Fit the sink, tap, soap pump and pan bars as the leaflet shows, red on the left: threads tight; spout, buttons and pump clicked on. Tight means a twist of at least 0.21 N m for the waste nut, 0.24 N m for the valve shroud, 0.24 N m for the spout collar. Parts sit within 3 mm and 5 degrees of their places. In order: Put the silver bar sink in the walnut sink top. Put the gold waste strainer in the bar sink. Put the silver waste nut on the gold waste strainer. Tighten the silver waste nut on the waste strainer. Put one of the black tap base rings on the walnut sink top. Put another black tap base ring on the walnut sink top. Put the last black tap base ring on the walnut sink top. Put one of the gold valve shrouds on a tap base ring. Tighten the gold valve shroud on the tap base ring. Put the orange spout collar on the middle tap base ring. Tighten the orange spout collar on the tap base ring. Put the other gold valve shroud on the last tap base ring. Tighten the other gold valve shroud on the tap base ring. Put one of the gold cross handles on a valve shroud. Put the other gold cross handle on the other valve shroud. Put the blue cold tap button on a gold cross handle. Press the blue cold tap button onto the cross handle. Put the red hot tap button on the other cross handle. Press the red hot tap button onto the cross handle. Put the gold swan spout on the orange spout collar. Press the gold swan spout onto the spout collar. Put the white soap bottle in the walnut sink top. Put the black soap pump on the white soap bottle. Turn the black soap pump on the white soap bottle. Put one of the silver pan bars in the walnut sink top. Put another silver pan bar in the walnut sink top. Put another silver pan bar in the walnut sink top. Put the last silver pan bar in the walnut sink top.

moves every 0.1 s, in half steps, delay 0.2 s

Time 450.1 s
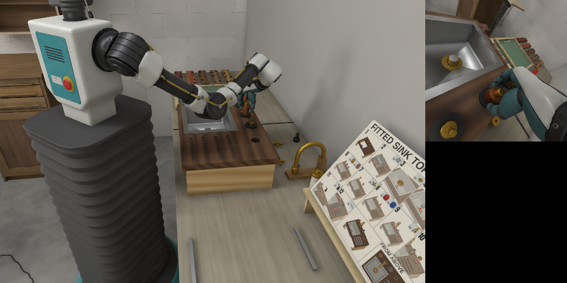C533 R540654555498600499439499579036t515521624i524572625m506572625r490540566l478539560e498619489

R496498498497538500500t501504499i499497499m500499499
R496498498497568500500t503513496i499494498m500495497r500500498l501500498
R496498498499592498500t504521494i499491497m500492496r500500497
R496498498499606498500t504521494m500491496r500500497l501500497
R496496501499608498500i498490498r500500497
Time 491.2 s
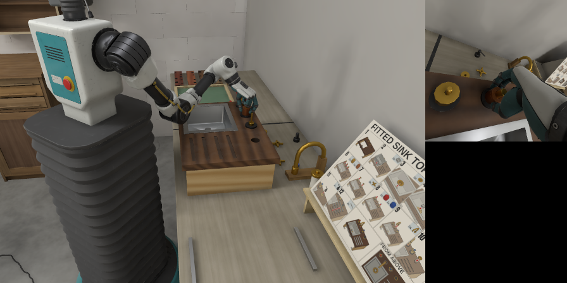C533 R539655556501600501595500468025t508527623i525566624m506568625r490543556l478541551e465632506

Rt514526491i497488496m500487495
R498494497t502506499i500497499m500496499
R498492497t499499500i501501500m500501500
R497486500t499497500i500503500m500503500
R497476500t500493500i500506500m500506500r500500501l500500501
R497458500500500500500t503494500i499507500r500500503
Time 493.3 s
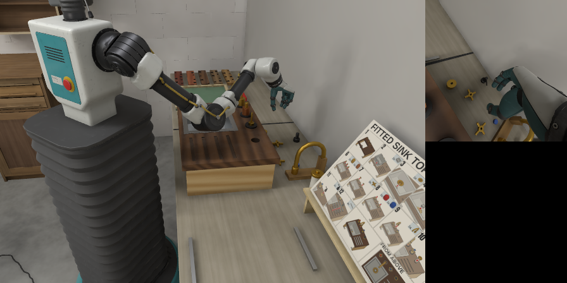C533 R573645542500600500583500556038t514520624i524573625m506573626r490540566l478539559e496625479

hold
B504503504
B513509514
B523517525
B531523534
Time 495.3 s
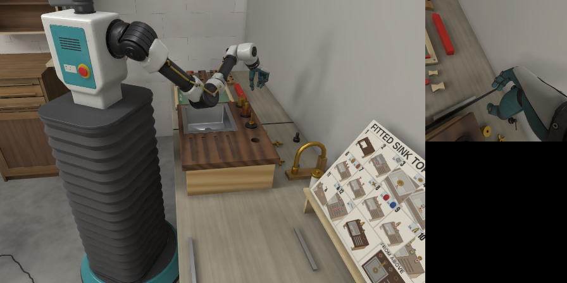C533 R556646601500600500572500569038t514520624i524573625m506573626r490540566l479539559e491625524

hold
R502516486500486500500t501496501i500504501m500504500
R507536467500470500500
R514564442500452500500t500497500i500503500
R520580427500438500500
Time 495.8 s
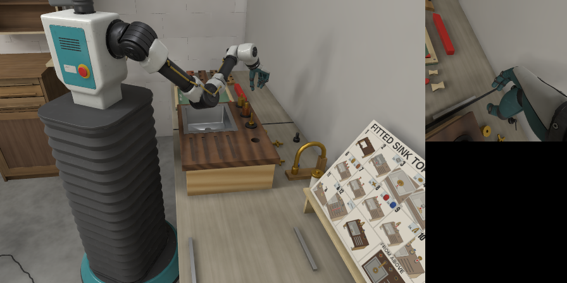C533 R556647599500600500570500571039t515520624i524574625m506574626r490540566l479539559e492625522

R521592419500432500500
R521592419500430500500
R521590422500432500500
R521584429500436500500
R517566442501448502500
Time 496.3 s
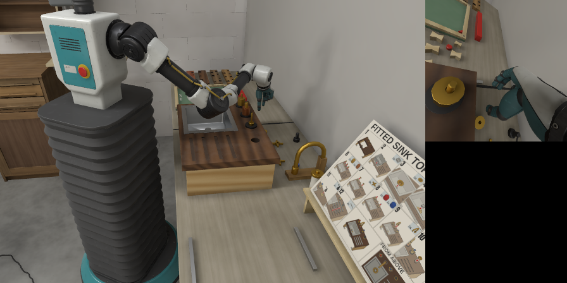C533 R561667583500600499527501596045t515517624i524577625m506577626r490540566l479539559e501622502

R509548458501462502500
R502524476502478499500
R497508490
hold
hold
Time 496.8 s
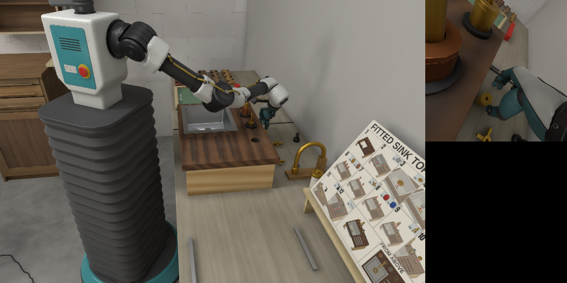C533 R565683570500600500488500599045t515517624i524577625m506577626r490540566l479539559e505617505

hold
hold
hold
R496494501500498500500
hold
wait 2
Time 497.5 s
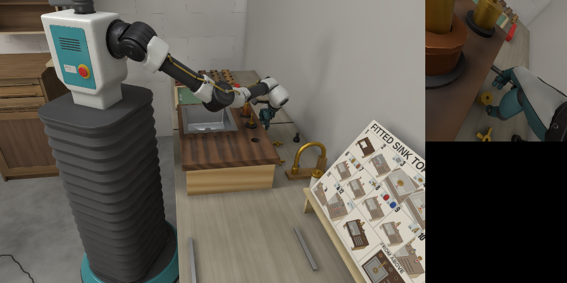C533 R565683570500600500486500599045t515517624i524577625m506577626r490540566l479539559e505617505

R494510499
R494522499
R494530499
R497528500
R499528498
R496524498
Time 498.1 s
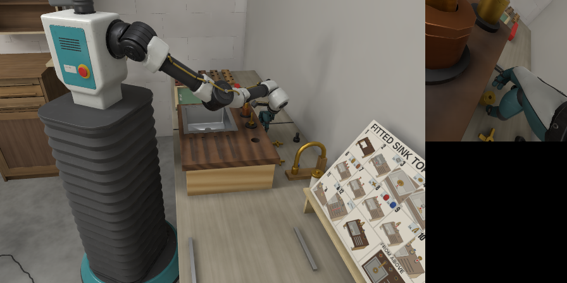C533 R565686570500600500486500599045t515517624i524577625m506577626r490540566l479539559e504617508

R496522498
R496518498
hold
hold
hold
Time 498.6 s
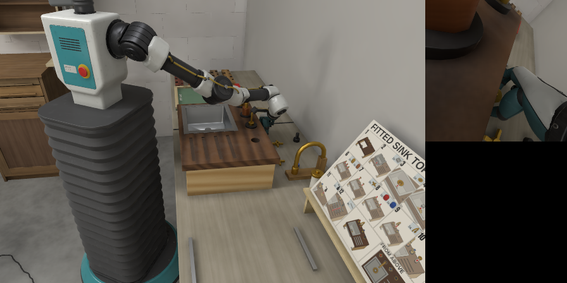C533 R565694570500600500486500599045t515517624i524577625m506577626r490540566l479539559e504615516

hold
hold
R492494496
R492492496
hold
hold
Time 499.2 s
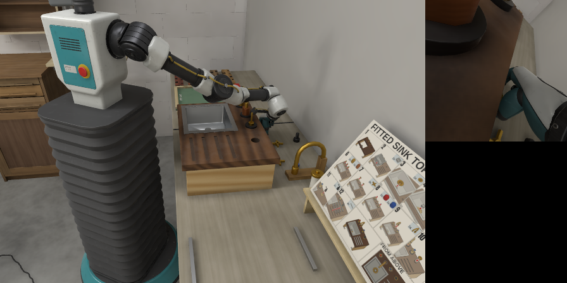C533 R565695570500600500486500599045t515517624i524577625m506577626r490540566l479539559e504615516

hold
Rt500506500i500495500m500495500
hold
Ri500495500m500495500
Rt500504500i500495500m500495500
Rt500503500i500495500m500495500
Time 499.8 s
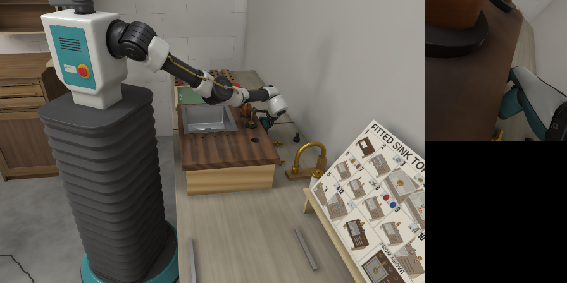C533 R565695570500600500486500599038t515521624i524573625m506574626r490540566l479539559e504615515

Rt500504500i500495500m500494500
Rt500501500i499500500m500499499
Rt501509498i499497499m500496498r500500499l500500499
Rt501517496i499493498m500493497r500500497l501500497
Rt502521494i499490497m500490496
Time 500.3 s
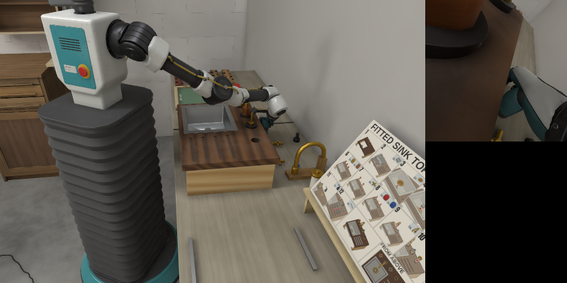C533 R565694570500600500486500599031t515523625i524568626m506569626r490540566l479539559e504615515

Rr500500497l501501497
Rt502520494i499489497m500489496r500500497
Rl500500498
Rr500500497l500500498
hold
Rr500501497l500501498
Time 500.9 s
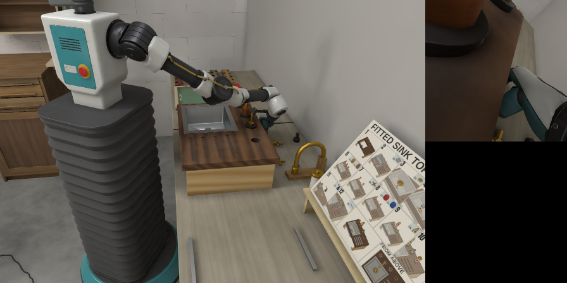C533 R565695570500600500486500599028t515525624i524568625m506568625r490540561l479540555e504615515

R496488498
R496474498
R492454499500498500500r500501498l500501498
R485434504500494500500
R478410511500490500500
R473390521500484500500r499501499
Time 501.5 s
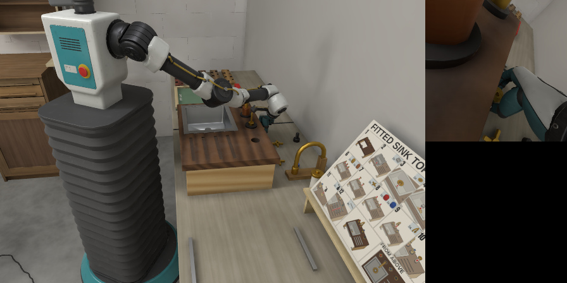C533 R565691570500600500486500599028t515525624i524568625m506568625r490541557l478541552e504617511

R468376524500480500500
R468370527500478500500
R467368525500478500500
R468368527501478502500
R471374525500480500500
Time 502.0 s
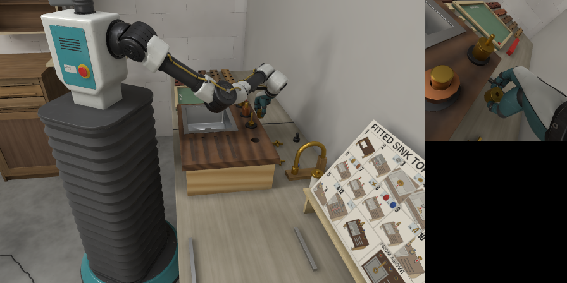C533 R559666574500600500473500596028t515525624i524568625m506568625r489542556l478542551e507615501

R471378525500480500500
R474396519498484501500
R479420516500488503500
R486452508501492502500
R492476503
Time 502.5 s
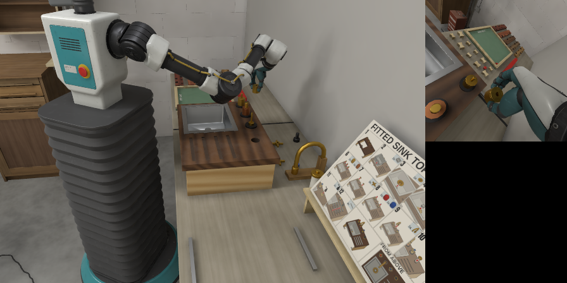C533 R552636580501600500457500590028t515525624i524568625m506568625r489542556l478542551e512607505

hold
hold
hold
hold
hold
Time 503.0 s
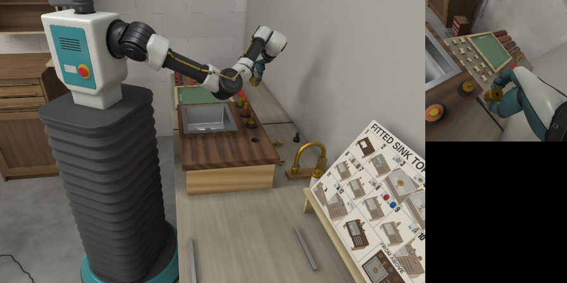C533 R551631582500600500454500589028t515525624i524568625m506568625r489542556l478542551e512606507

R498498501
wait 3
B500500499
B497501491
B492504475
B486506459
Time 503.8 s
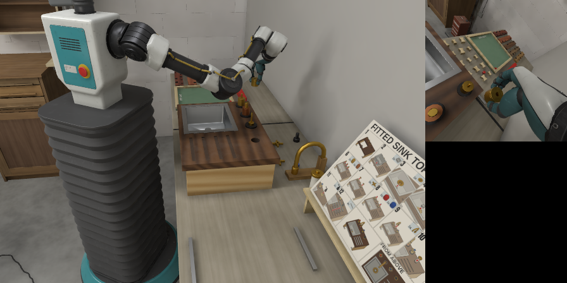C533 R551631582500600500454500589028t515525624i524568625m506568625r489542556l478542551e512606507

R491492492 B481508445
B478509437
B477510434
B478509437
B481508444
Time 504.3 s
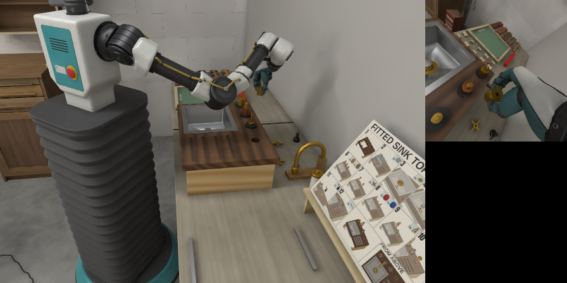C533 R554631556500600500466500594028t515525624i524568625m506568625r489542556l478542551e504606482

B486506457
B491504473
hold
hold
hold
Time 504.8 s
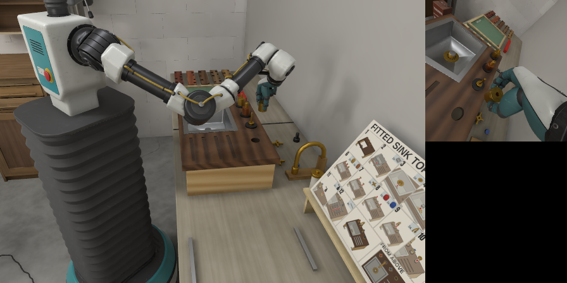C533 R550631514500600501486499599028t515525624i524568625m506568625r489542556l478542551e489606458

hold
hold
hold
R482498519500486500500
R471506545500472500500
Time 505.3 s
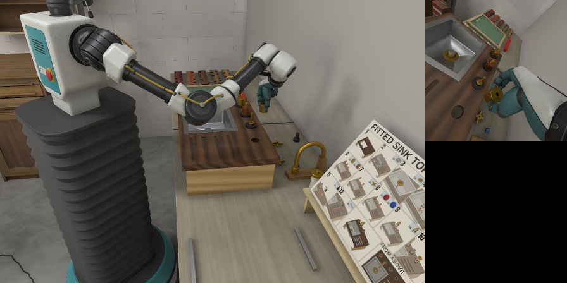C533 R552631515500600500486500599028t515525624i524568625m506568625r489542556l478542551e489606458

R458516574500456500500
R453524583499450498500
R463540563500460500500
R480552530498480501500
R494554505
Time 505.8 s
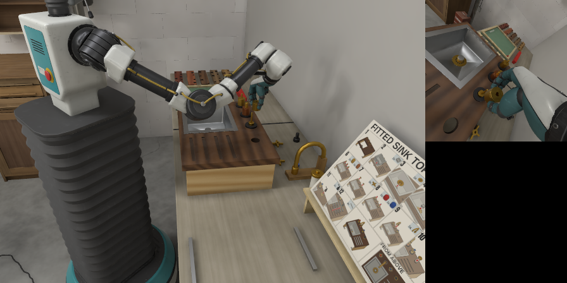C533 R545635526500600500462500592028t515525624i524568625m506568625r489542556l478542551e489609472

R498544497t502521494m499490497r500501500
R498524497
hold
R497496502
hold
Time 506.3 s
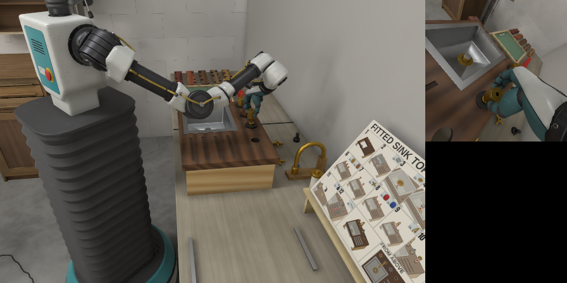C533 R543647530499600500454500589027t515525624i524568625m506568625r490543556l478542551e486613478

hold
R497498500
R498502501
R498506501
R497506502
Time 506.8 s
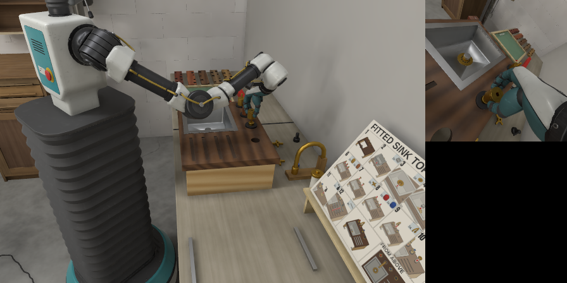C533 R543647530499600500454500589027t515525624i524568625m506568625r490543556l478542551e486613478

R496508501
R496508501
R497508500
R497508500
R497508500
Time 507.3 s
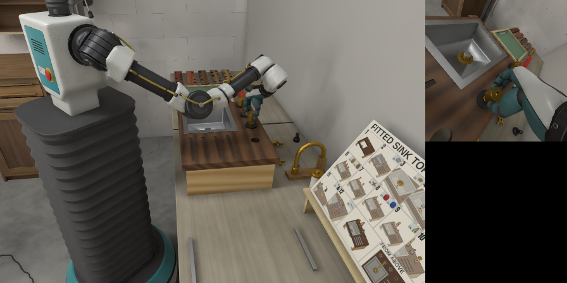C533 R543649531499600500454500589027t515525624i524568625m506568625r490543556l478542551e486613479

R497508500
R497508500
R494508499
R494506499t501520494i498489497m501490497
hold
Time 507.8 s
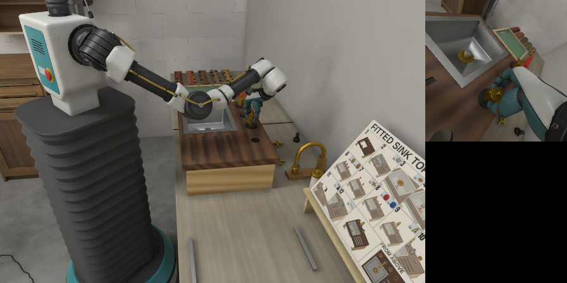C533 R543653531499600500454500589027t515525624i524568625m505568625r490543556l478542551e485614479

R497496500
hold
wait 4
R496496501500502500500
R496496501500506500500
R496496501500520500500
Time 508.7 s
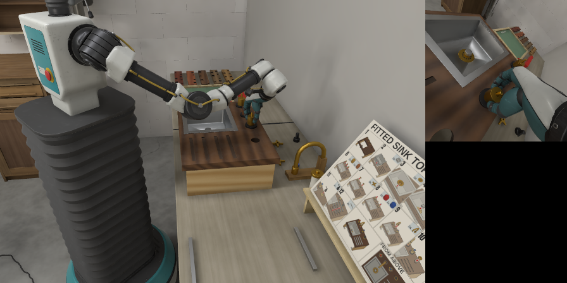C533 R543654531499600500454500589028t516525624i524567625m507568625r490543556l478542551e485614479

R497496500500538500500
R497496500499568498500
R497496500499592498500
R497496500499606498500
R497496500500608500500
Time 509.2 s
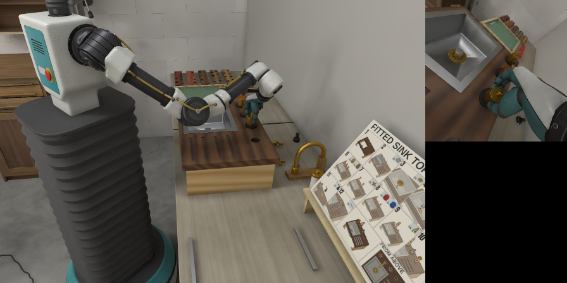C533 R543654531499600499478501598028t515525624i524567625m507568625r490543556l478542551e482618472

R497498502500608500500
R497496502500610500500
R497496500499610498500
R497496500499610498500
R497496500497610500500
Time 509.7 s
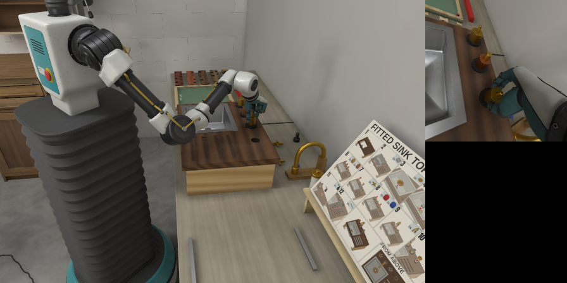C533 R543654531499600500563501578028t514525624i524567625m507568625r490543556l478542551e470630464

R497496500497610500500
R497496500497610500500
R497496500497610500500
R497496500498608501500
R497496500498610501500t503520495i498490498m499491497
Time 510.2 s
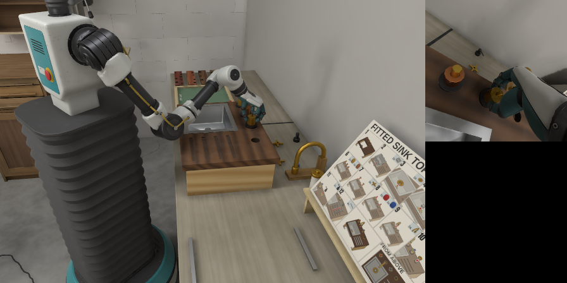C533 R543654531499600500600501496028t514525624i524567625m507568625r490543556l478542551e459637487

R497496500497610500500
R497496500497602500500
R496496498497566500500
R496496498500528500500
R496496498500506500500
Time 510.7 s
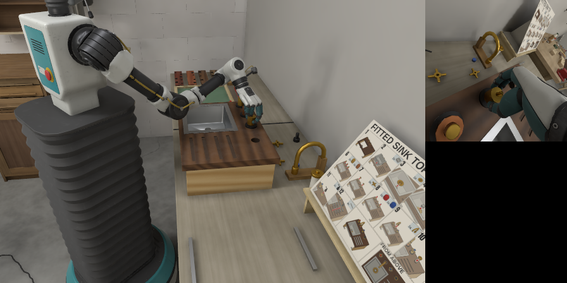C533 R543654531499600500564500423028t515525624i524567625m506568625r490543556l478542551e464625508

hold
hold
R496496501500498500500t501510498i499495499m500496499
R496496501500492500500t499500500i500499500m500500501
R497498500500478500500t500498500i500502500m500502500
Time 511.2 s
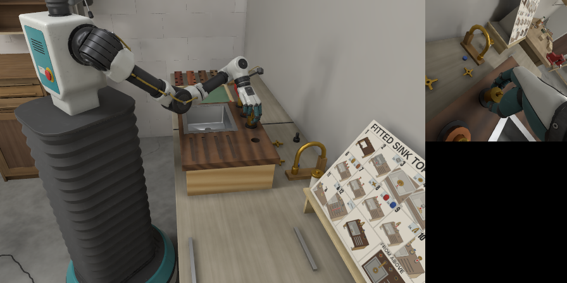C533 R543654531499600499546500411028t515525624i524567625m506568625r490543556l478542551e465623510

R497498500503460500500t500496500i500504500m500504500
R497498500503434500500m500503499
R498496501503408500500
R497496500500394500500t499500500r500498503l500498504
R497496500500392500500r500499503l500499503
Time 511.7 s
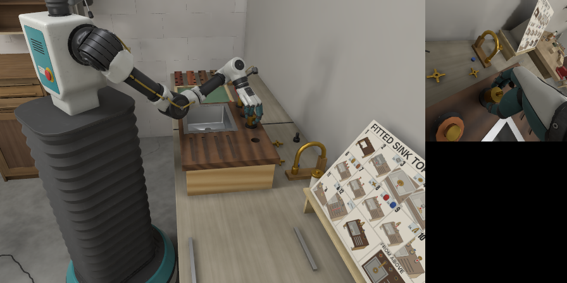C533 R543654531499600500568501426035t515521624i524571626m506572626r490543556l478542551e462628505

R497496500502392499500t500501500i499500500r500498507l501498506
R497496500502390499500r500500504l501500503
R497496500502390499500r500500502l500500503
R497496500501390502500r500500502l500500502
R497496500501392502500
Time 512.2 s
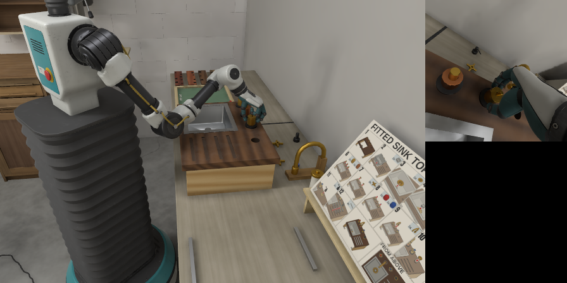C533 R543654531499600499600501508036t515521624i524572626m506572625r490541562l478540556e460637484

R497496500501392502500r500500502
R498496501503392500500r500500502l501500501
R498496501502392503500
R500494500502392503500r500499501
R500494500502392503500r500499501l500499501
